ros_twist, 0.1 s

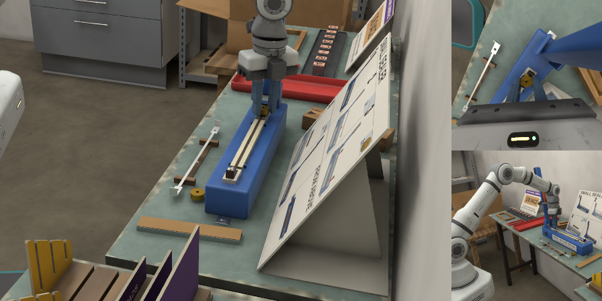R 706 -78 84, -1 1 -100, 94 34 -1, 25. Base. Camera 506 -1198 592, 10 88 -47, 100 -9 4

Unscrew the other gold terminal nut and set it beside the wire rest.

twist: {linear: {x: -0.011, y: -0.001, z: 0.000}, angular: {x: -0.03, y: 0.02, z: -2.23}}
gripper: {position: 0.040}
cmd_vel: {linear: {x: 0.000, y: 0.000}, angular: {z: 0.00}}
